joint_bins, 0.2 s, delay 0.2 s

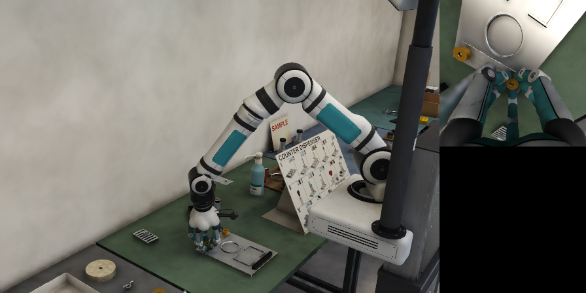R joints -36 43 103 -12 40 -20, 489 266 31, 0 -17 -99, 41 90 -15, 21, tips 0 -18 147, 16 -5 146, 11 15 148, -11 15 147, -18 -6 148. Torso joints 716. Base. Camera -383 1390 943, 55 -75 -37, -80 -60 3

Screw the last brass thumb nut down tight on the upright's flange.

128 128 129 127 127 141 7 128 128 128 128 128 129 128 128 128 128 128 128 128 128 128 128 128 128 128
